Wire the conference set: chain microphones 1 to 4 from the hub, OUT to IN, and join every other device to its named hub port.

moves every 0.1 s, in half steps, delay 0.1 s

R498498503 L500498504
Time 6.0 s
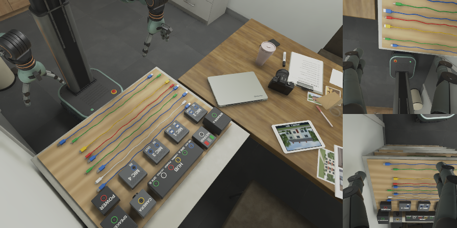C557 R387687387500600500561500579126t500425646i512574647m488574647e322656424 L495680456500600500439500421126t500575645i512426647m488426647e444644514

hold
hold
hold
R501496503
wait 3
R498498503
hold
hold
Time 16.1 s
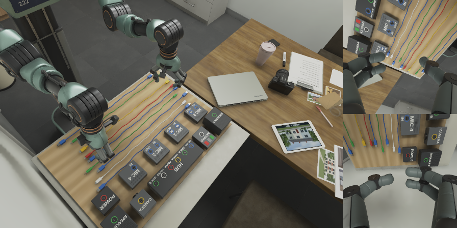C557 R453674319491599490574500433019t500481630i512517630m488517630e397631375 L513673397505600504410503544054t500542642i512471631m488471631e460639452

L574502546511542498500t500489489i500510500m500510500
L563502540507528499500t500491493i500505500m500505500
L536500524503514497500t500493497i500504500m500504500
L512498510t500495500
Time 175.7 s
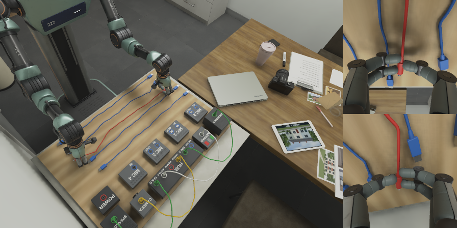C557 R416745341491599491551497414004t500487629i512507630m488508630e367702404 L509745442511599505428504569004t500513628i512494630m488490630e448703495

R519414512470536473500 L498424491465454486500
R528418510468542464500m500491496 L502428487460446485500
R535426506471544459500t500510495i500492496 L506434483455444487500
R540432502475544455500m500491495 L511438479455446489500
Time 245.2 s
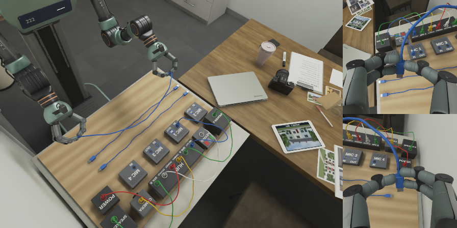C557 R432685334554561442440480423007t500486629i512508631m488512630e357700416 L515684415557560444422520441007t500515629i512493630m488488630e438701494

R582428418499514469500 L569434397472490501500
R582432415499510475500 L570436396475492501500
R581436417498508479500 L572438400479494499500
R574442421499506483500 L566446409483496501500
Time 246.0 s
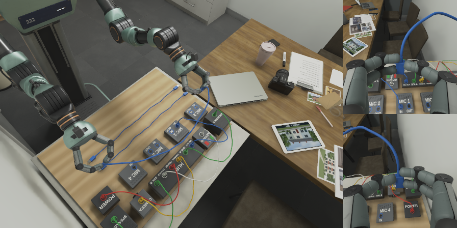C557 R465660301562544435427500431007t500486629i512507631m488512630e376668391 L543661375562544435428500431007t500515629i512493630m488488630e457667467

R507492493499500499500
Rt500512493m500491495 L499500504500500500500
Rt500510495i500492496m500493497
hold
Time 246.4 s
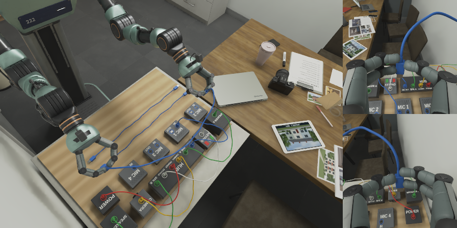C557 R466660300562543434427500431007t500486629i512507631m488512630e377666390 L544660374562544435427500431007t500515629i512493630m488488630e458665467

hold
Rm500492496
B502500507
B507499522
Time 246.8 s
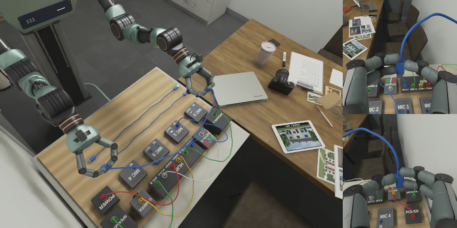C557 R466660300562543435427500431007t500486630i512508631m488512631e377666390 L544660374562544435428500431007t500515629i512493630m488488630e458665467

B513498541
B518498556
B520498562
B518498558
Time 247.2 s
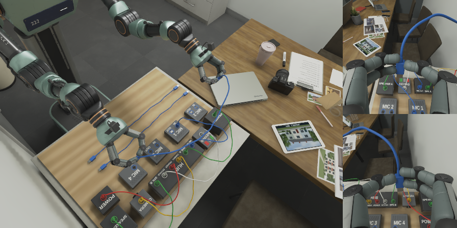C557 R492660310570543443436500423007t500486630i512508631m488512631e390666389 L561660393570544443437500423007t500515629i512493630m488488630e463665473

B514498545
B508499527
hold
hold
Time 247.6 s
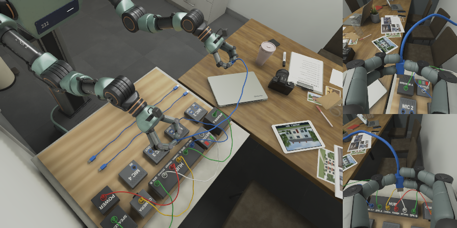C557 R515660323575543451445500416007t500486630i512508631m488512631e407666390 L574660413575544451445500416007t500515629i512493630m488488630e468665483

hold
hold
hold
hold
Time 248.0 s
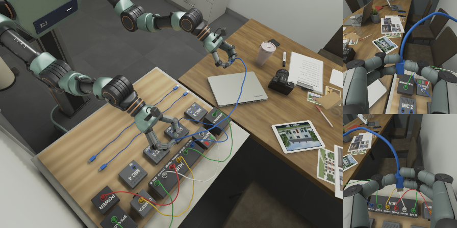C557 R514660323575543451445500416007t500486630i512508631m488512631e407666390 L573660413575544451445500416007t500515629i512493630m488488630e468665483

hold
hold
hold
hold
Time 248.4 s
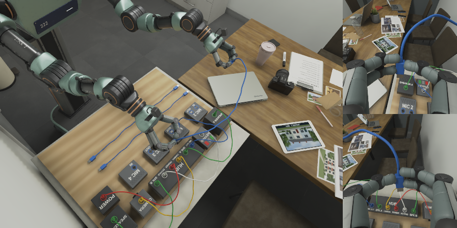C557 R514660323575543451445500416007t500486630i512508631m488512631e407666390 L573660413575544451445500416007t500515629i512493630m488488630e468665483

hold
hold
R497502502e502500499 L497502502e502500499
R497514502e502512499 L497514502e502512499
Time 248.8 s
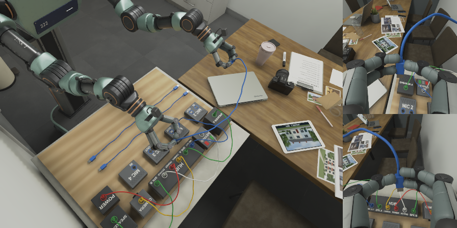C557 R514660323575543451445500416007t500486630i512508631m488512631e407666390 L574660413575544451445500416007t500515629i512493630m488488630e468665483

R497530502e502528499 L497530502e502528499
R498544501e502538499 L498544501e502538499
R498552501e500544500 L498552501e500544500
R498550501e500544500 L498550501e500542500
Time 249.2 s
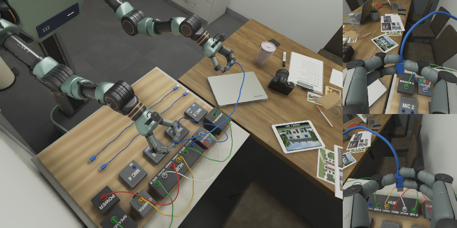C557 R514667323575543451445500416007t500486630i512508631m488512631e407671390 L574667413575544451445500416007t500515629i512493630m488488630e468670483

R497542502e502540499 L497540502e502540499
R497540502e502540499 L497540502e502540499
R497542502e502540499 L497542502e502540499
R498544501e502540499 L498544501e502540499
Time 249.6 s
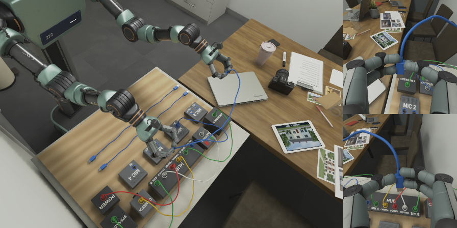C557 R514677323575543451445500416007t500486630i512508631m488512631e407681390 L573677413575544451445500416007t500515629i512493630m488488630e468680483

R498540501e503538498 L498540501e502538499
R497542502e502540499 L497542502e502540499
R497538502e502538499 L497538502e502538499
R497540502e502538499 L497540502e502538499
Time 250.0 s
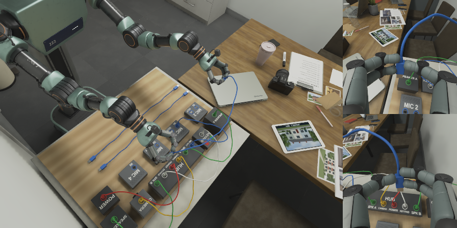C557 R514686323575543451445500416007t500486630i512508631m488512631e407690390 L573686413575544451445500416007t500515629i512493630m488488630e468689483

R498536501e503536498 L498538501e502536499
R498536501e503536498 L498538501e503536498
R498528501e505534497 L498528501e505534497
R497516502 L497514502
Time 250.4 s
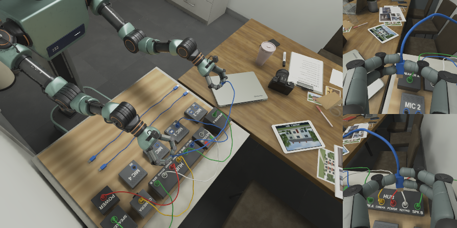C557 R514695323575543451445500416007t500486630i512508631m488512631e407701390 L574695413575544451445500416007t500515629i512493630m488488630e468700483

L497502502
hold
hold
hold
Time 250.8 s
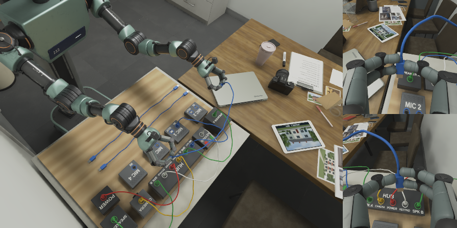C557 R514695323575543451445500416007t500486630i512508631m488512631e407702390 L573696413575544451445500416007t500515629i512493630m488488630e468701483

hold
hold
L472526494494508494500
L446560490490518488500
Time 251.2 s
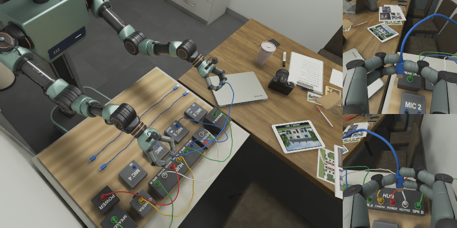C557 R514696323575543451445500416007t500486630i512508631m488512631e407702390 L573696413575543450445500416007t500515629i512493630m488488630e468701483

L427600498483524478500
L427612512477522469500
R498498501 L436622526479514471500
L451616527479504475500
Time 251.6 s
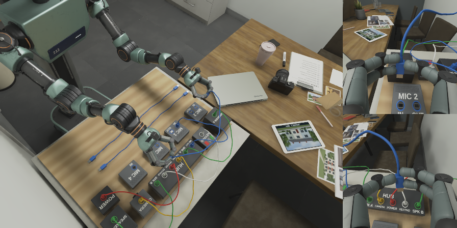C557 R514696323575543451445500416007t500486630i512508631m488512631e407702390 L559716412572524435433500426007t500515629i512493630m488488630e456722491

L470598520483498485500
L482582512488496493500
L493542504495496496500
L497514502
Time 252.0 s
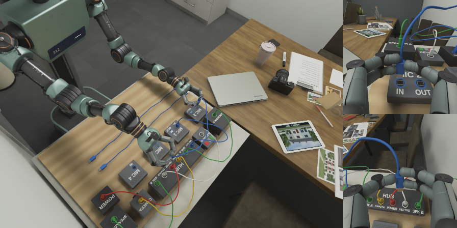C557 R514696323575543451445500416007t500486630i512508631m488512631e407702390 L554735416575511434434499425007t500515629i512493630m488488630e444733499

hold
hold
L497502499t500486491i500512493m500512494
L496506498499498503500t500483489i500514492m500514492
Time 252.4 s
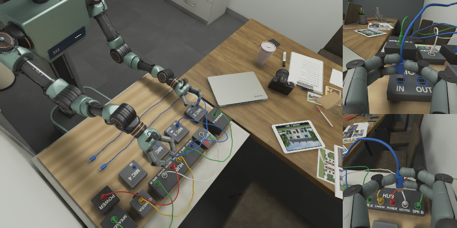C557 R514696323575543451445500416007t500486630i512508631m488512631e407702390 L554736416575510435435499424007t500515629i512493630m488488630e444734499

L496506498t500482488m500515492
L497504499i500515491
L498506501
L498506501
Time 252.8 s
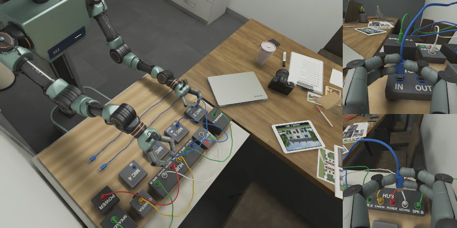C557 R514696323575543451445500416007t500486630i512508631m488512631e407702390 L554737415576511435435498424007t500515629i512493630m488488630e443734498

L498508501
L498508501
L498506501
hold
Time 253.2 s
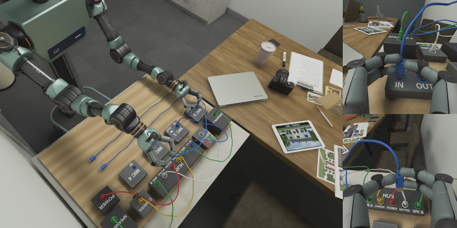C557 R514696323575543451445500416007t500486630i512508631m488512631e407702390 L554739415576511435435498424007t500515629i512493630m488488630e444733498

hold
L497512502
L497520502503502501500
L497526502505502504500
L495530503
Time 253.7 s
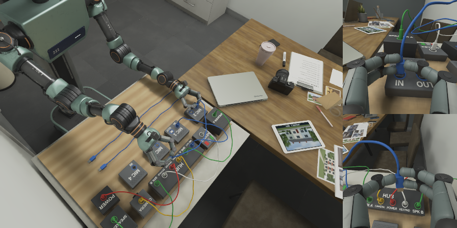C557 R514696323575543451445500416007t500486630i512508631m488512631e407702390 L554740415575511435435499424007t500515629i512493630m488488630e444734498

L495536503504500507500
L495542503506500508500
hold
hold
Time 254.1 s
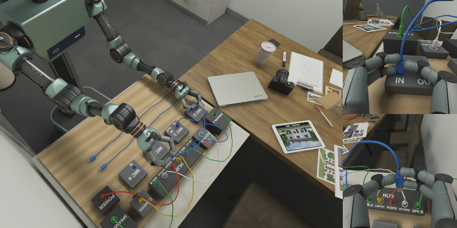C557 R514696323576543451445500416007t500486630i512508631m488512631e407701390 L554741416575513435435499424007t500515629i512493630m488488630e444733498

hold
hold
hold
L495526503502502503500
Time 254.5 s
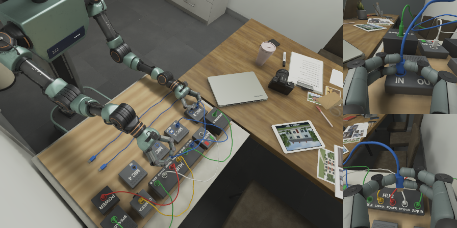C557 R514696323576543451445500416007t500486630i512508631m488512631e407701390 L554741415575513436435499424007t500515629i512493630m488488630e444733498

L495518503501502502500
L497510502499500498500
L497504502m500515491
L497502502497500499500t500486492i500509495m500511494
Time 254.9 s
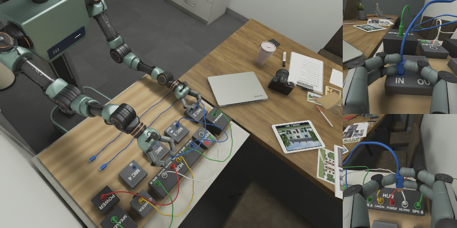C557 R514696323575543451445500416007t500486630i512508631m488512631e407701390 L554741415575512435435499424007t500515629i512493630m488488630e444733498

L497500502t500496497i500498499m500501498
Lt500504500i500490501m500495500
Lt500505500i500488501m500493500
Li500489501m500494500
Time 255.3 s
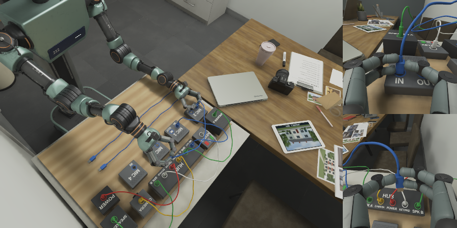C557 R514696323575543451445500416007t500486630i512508631m488512631e407701390 L554741415575512435435498424013t500517629i512488630m488485630e444734498

Li500495500
L493492504i500499500
L488490510i500501500m500499501
L482486517t500499500
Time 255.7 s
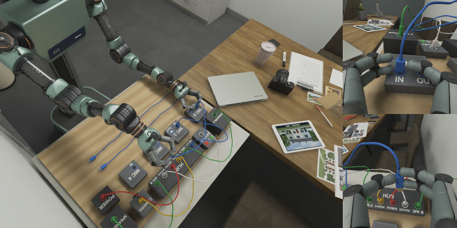C557 R514696323575543451445500416007t500486630i512508631m488512631e407702390 L553741416575512435435498424022t500520629i512481631m488481630e442734499

L477480520503502498500t500499500m500501500
L475454524515508490500
L477426527531516482500
L481412529545520477500
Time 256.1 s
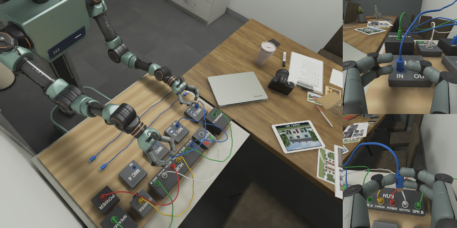C557 R514696323575543451445500416007t500486630i512508631m488512631e407702390 L549735420573514434432506427020t500519629i512482631m488481631e440737502

L484418530556520475500
L487428528560520475500
L489434527561520476500
L489442527562518481500
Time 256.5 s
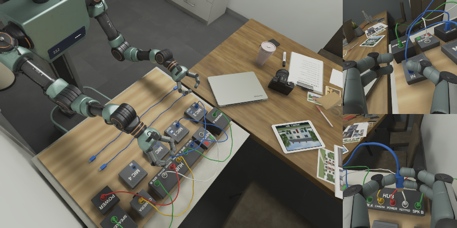C557 R514696323575543451445500416007t500486630i512508631m488512631e407702390 L546719426567528432427544447020t500519629i512482631m488482631e444736505

L487446530564518481500
L486454533565518486500
L487458535564520489500
L486470533562522493500
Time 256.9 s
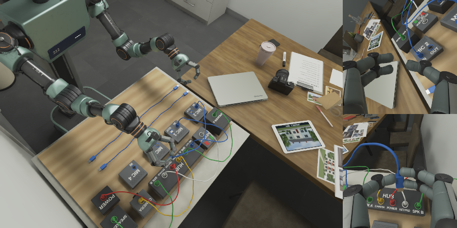C557 R514696323575543451445500416007t500486630i512508631m488512631e407702390 L543710432564550441430569482020t500519629i512482631m488482631e452730502

L484478534563524494500
L484494534558522498500
L485506529553522501500
L490520521543520503500
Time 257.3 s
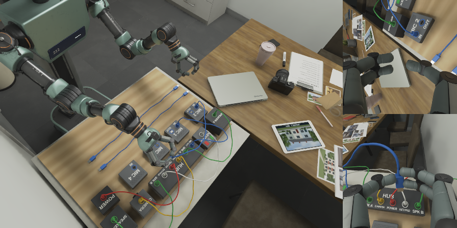C557 R514696323575543451445500416007t500486630i512508631m488512631e407702390 L540708440556572459433569528020t500519629i512482631m488482631e459721495

L493524512531516503500
L496520508518508502500
hold
hold
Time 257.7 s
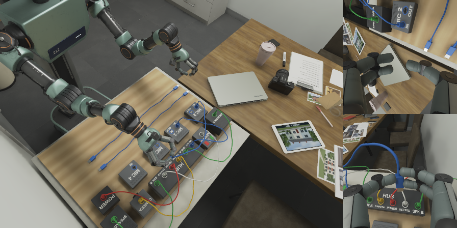C557 R514696323575543451445500416007t500486630i512508631m488512631e407702390 L539712442552578466434562543020t500519629i512482631m488482631e460720493

hold
B499504501
B495514504
B491530508
B486544513
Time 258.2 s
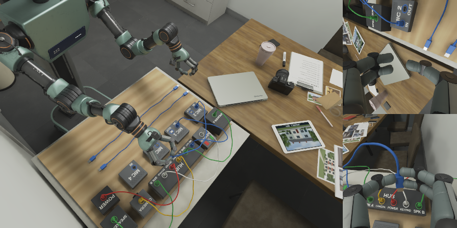C557 R515696324576543451446500416007t500486630i512508631m488512631e408702392 L540712443552578467434562543020t500519629i512482631m488482631e460720496

B483554516
B481557516
B483554515
B486546513
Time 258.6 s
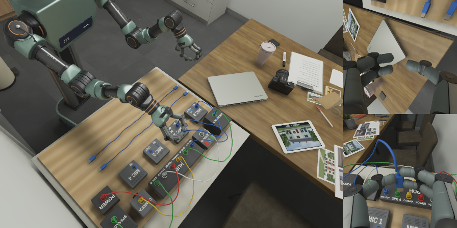C557 R528695353578543454449500414007t500486630i512508631m488512631e417702415 L547712473554578468432562539020t500519629i512482631m488482631e465720520

B490532510
B495516505
hold
hold
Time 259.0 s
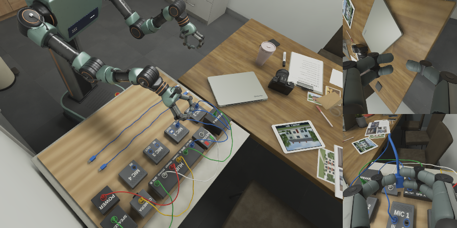C557 R536695373579543456451499413007t500486630i512508631m488512631e423701431 L552712493554578470431562537020t500519629i512482631m488482631e468720538

hold
hold
hold
hold
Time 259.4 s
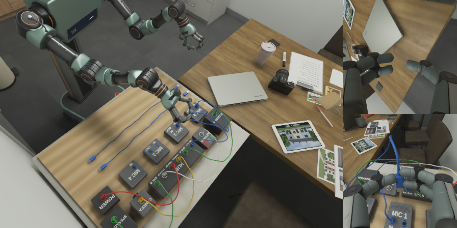C557 R535696371579543456451500413007t500486630i512508631m488512631e423702430 L551712491554578470431562538020t500519629i512482631m488482631e468720537

hold
hold
hold
hold
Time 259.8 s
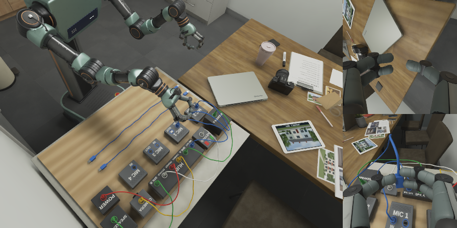C557 R535696371579543456451500413007t500486630i512508631m488512631e423702430 L551712492554578470431562538020t500519629i512482631m488482631e468720538

hold
R484524500498512492500
R468552500494524485500
R457578508491530475500i500491495
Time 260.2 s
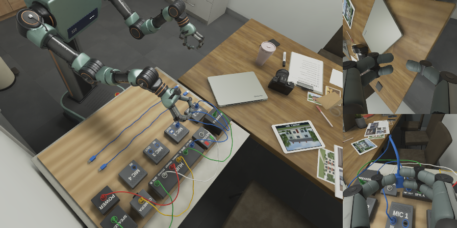C557 R534697371578541454449500414007t500486630i512508631m488512631e423704431 L551712492554578470431562538020t500519629i512482631m488482631e468720538

R453578515487530468500
R454590524482524469500
R459588525480514472500t500512493i500490494m500491495
R465588524481504483500t500513492i500489494m500490495
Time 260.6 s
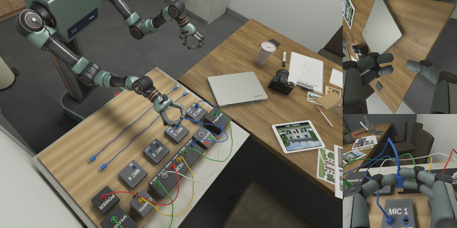C557 R525713373574522436434505425007t500486630i512508631m488512631e413722444 L551712492554578470431562538020t500519629i512482631m488482631e468720538

R472584520483498491500t500510494i500491495m500492496
R483572514487494498500
R491560508492494502500
R494530501
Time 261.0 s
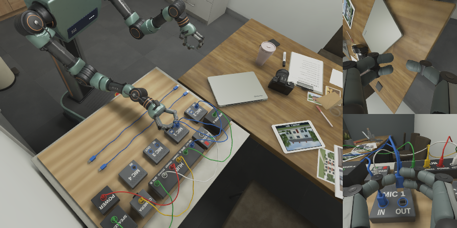C557 R520731377575509435434502425007t500486630i512508631m488512631e404731450 L551712492554578470431562538020t500519629i512482631m488482631e468720537

R496510500
hold
hold
hold
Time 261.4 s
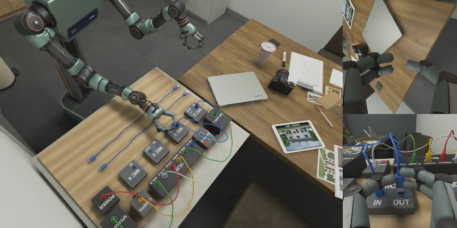C557 R520735377576509435435500424007t500486630i512508631m488512631e403732449 L551712492554578470431562538020t500519629i512482631m488482631e468720537

hold
R497494499
hold
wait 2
R497502499
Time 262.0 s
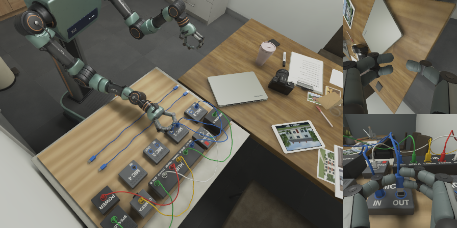C557 R520735377576509435435500424007t500486630i512508631m488512631e403732449 L551712492554578470431562538020t500519629i512482631m488482631e468720537

R499506498
R499508498
R498504501
R497504502
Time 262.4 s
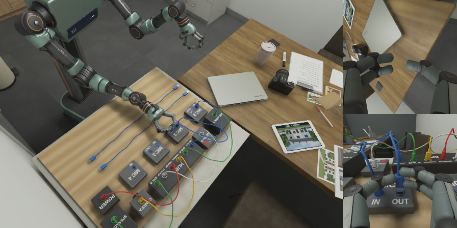C557 R520737377576509435435500424007t500486630i512508631m488512631e403732449 L551712492554578470431562538020t500519629i512482631m488482631e468720537

R497506502
R498508501
R498508501
R498504501
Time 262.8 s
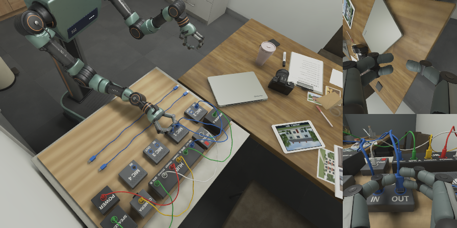C557 R520738377576508435435500424007t500486630i512508631m488512631e403732449 L551712492554578470431562538020t500519629i512482631m488482631e468720537

Rt500511494m500491496
R497504499t500512493i500489494m500490495
Rt500513492m500489494
R497506499t500514491i500488493
R497512499501502502500
